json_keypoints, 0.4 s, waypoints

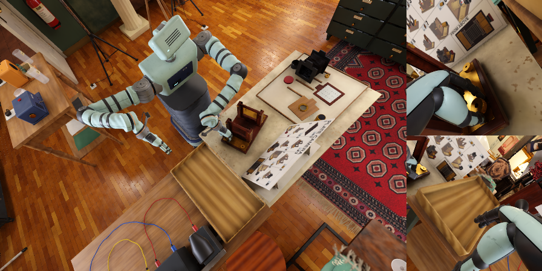R 458 -342 254, 0 0 -100, 99 17 0, 81, tips 13 -10 103, 18 89 104, 3 90 105. L 574 -44 38, 0 0 -100, -90 -44 0, 7, tips 5 -26 105, 22 -53 106, 6 -38 58. Base. Camera 936 -271 1037, -43 12 -89, 63 75 -20
{"right": {"points": [458.0, -342.3, 373.8, 408.6, -350.9, 253.7, 507.7, -333.6, 253.8], "thumb": [12.6, -10.3, 103.3], "index": [17.8, 89.0, 104.3], "middle": [3.4, 89.6, 105.3]}, "left": {"points": [573.6, -43.7, 158.2, 561.8, -49.4, 38.2, 586.0, -37.7, 38.3], "thumb": [4.8, -25.6, 105.0], "index": [22.2, -52.6, 105.9], "middle": [5.8, -37.6, 58.0]}, "base": [0.0, 0.0, 0.000]}

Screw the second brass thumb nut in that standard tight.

{"right": {"points": [458.6, -341.4, 373.8, 409.0, -350.3, 253.9, 508.1, -333.2, 253.7]}, "left": {"points": [574.8, -43.6, 157.7, 562.7, -48.7, 37.7, 585.6, -37.4, 37.7], "thumb": [-2.9, -26.3, 103.8], "index": [28.0, -52.3, 105.0], "middle": [5.8, -37.7, 57.3]}, "base": [-0.6, -0.6, 0.000]}
